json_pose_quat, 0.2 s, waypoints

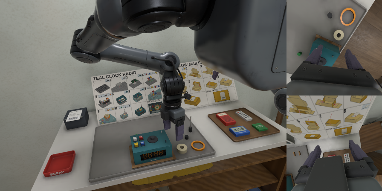R 537 -260 214, 42 0 -91, 0 -100 0, 94. L 260 138 119, 0 0 -100, -96 -26 0, 74. Base. Camera -278 320 557, 90 -12 -42, -18 -98 -10
{"right": {"position": [0.537, -0.260, 0.214], "rotation": [0.001, -0.976, 0.000, -0.216], "gripper": 0.094}, "left": {"position": [0.260, 0.138, 0.119], "rotation": [0.001, -0.795, 0.606, 0.000], "gripper": 0.074}, "base": [0.000, 0.000, 0.000]}

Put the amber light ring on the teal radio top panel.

{"left": {"position": [0.258, 0.094, 0.099], "rotation": [0.001, -0.823, 0.567, 0.000]}}
